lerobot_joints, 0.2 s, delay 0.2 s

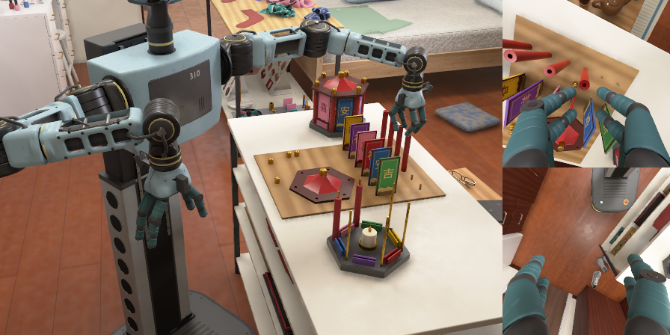R joints 117 72 -102 122 104 -98 -40, 386 -275 314, 0 0 -100, 0 100 0, 112, tips 19 -66 131, 19 66 131, -19 66 131, -19 -66 131. L joints 90 82 -101 59 -84 81 -37, 401 650 171, 0 0 -100, 97 -22 0, 28, tips 19 22 131, 19 -22 131, -19 -22 131, -19 22 131. Torso joints 735. Base. Camera 1118 -829 979, -58 63 -51, 74 68 -1
{"right_j1.pos": 117.1, "right_j2.pos": 72.4, "right_j3.pos": -101.8, "right_j4.pos": 122.5, "right_j5.pos": 104.4, "right_j6.pos": -97.5, "right_j7.pos": -39.8, "right_grip.pos": 100, "right_thumb_x.pos": 18.6, "right_thumb_y.pos": -65.8, "right_thumb_z.pos": 131.2, "right_index_x.pos": 18.6, "right_index_y.pos": 65.7, "right_index_z.pos": 131.2, "right_middle_x.pos": -18.6, "right_middle_y.pos": 65.7, "right_middle_z.pos": 131.2, "right_ring_x.pos": -18.6, "right_ring_y.pos": -65.7, "right_ring_z.pos": 131.2, "left_j1.pos": 90.5, "left_j2.pos": 82.3, "left_j3.pos": -101.2, "left_j4.pos": 59.2, "left_j5.pos": -84.2, "left_j6.pos": 80.7, "left_j7.pos": -36.6, "left_grip.pos": 25, "left_thumb_x.pos": 18.9, "left_thumb_y.pos": 22.0, "left_thumb_z.pos": 131.4, "left_index_x.pos": 18.6, "left_index_y.pos": -21.9, "left_index_z.pos": 130.8, "left_middle_x.pos": -18.6, "left_middle_y.pos": -21.7, "left_middle_z.pos": 131.1, "left_ring_x.pos": -18.6, "left_ring_y.pos": 22.1, "left_ring_z.pos": 130.9, "t1.pos": 735.4, "forward.pos": 0.0, "left.pos": 0.0, "turn_left.pos": 0.0}

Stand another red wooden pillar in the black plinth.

{"right_j1.pos": 116.8, "right_j2.pos": 72.4, "right_j3.pos": -101.5, "right_j4.pos": 122.5, "right_j5.pos": 104.3, "right_j6.pos": -97.6, "right_j7.pos": -39.8, "right_grip.pos": 100, "right_thumb_x.pos": 18.6, "right_thumb_y.pos": -65.8, "right_thumb_z.pos": 131.2, "right_index_x.pos": 18.6, "right_index_y.pos": 65.7, "right_index_z.pos": 131.2, "right_middle_x.pos": -18.6, "right_middle_y.pos": 65.7, "right_middle_z.pos": 131.2, "right_ring_x.pos": -18.6, "right_ring_y.pos": -65.7, "right_ring_z.pos": 131.2, "left_j1.pos": 90.9, "left_j2.pos": 81.7, "left_j3.pos": -102.9, "left_j4.pos": 58.2, "left_j5.pos": -83.4, "left_j6.pos": 79.7, "left_j7.pos": -37.0, "left_grip.pos": 25, "left_thumb_x.pos": 18.9, "left_thumb_y.pos": 21.9, "left_thumb_z.pos": 131.5, "left_index_x.pos": 18.6, "left_index_y.pos": -22.3, "left_index_z.pos": 130.8, "left_middle_x.pos": -18.6, "left_middle_y.pos": -21.8, "left_middle_z.pos": 131.1, "left_ring_x.pos": -18.6, "left_ring_y.pos": 21.6, "left_ring_z.pos": 130.8, "t1.pos": 735.5, "forward.pos": 0.0, "left.pos": 0.0, "turn_left.pos": 0.0}
